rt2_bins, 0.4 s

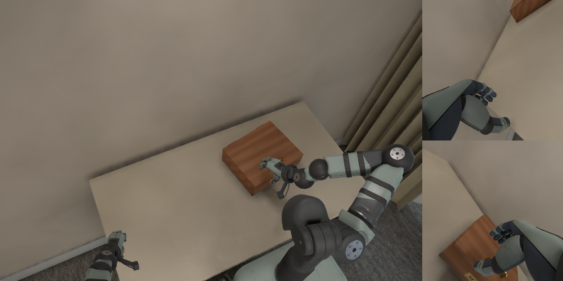R 431 -217 172, 19 5 -98, 96 18 20, 56, tips 12 5 105, 17 73 105, 3 74 105, -10 74 102. L 414 379 122, 1 1 -100, -92 39 -1, 45, tips 13 -10 104, 17 -68 105, 4 -68 105, -11 -68 102. Base. Camera -40 287 1375, 49 -26 -83, -43 -90 3

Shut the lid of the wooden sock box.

0 124 127 149 124 145 127 78 128 128 128 128 128 128 128 128 128 128 128 128 128 129 128 128 128 128 112 128 128 128 128 128 128 128 128 128 128 128 128 128 128 128
